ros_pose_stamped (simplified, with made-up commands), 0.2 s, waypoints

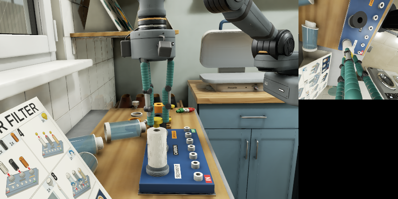R 573 389 1026, -2 3 -100, -49 -87 -2, 30. Base. Camera 545 945 1207, 7 -97 -24, -100 -7 -3
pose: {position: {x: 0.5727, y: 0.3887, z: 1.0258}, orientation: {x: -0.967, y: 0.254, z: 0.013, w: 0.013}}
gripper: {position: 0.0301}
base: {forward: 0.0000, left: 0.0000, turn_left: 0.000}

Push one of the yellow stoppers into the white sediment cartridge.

pose: {position: {x: 0.5725, y: 0.3885, z: 1.0243}, orientation: {x: -0.967, y: 0.253, z: 0.012, w: 0.013}}
gripper: {position: 0.0178}
